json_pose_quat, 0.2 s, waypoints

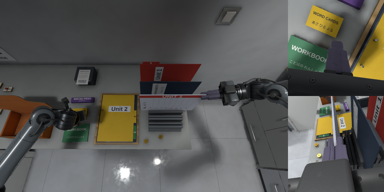R 470 -268 287, 0 95 -30, 100 0 0, 4. L 430 354 106, 35 16 -92, 26 -96 -7, 0. Base. Head 0 66. Camera 220 0 844, 41 0 -91, 0 -100 0
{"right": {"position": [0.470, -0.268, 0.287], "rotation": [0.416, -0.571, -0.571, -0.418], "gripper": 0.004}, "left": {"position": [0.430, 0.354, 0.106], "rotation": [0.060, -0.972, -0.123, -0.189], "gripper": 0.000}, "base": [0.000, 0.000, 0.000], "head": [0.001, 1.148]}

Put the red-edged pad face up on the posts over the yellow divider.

{"right": {"position": [0.461, -0.231, 0.309], "rotation": [0.466, -0.600, -0.491, -0.427], "gripper": 0.000}, "left": {"position": [0.430, 0.354, 0.105], "rotation": [0.064, -0.972, -0.124, -0.191]}}
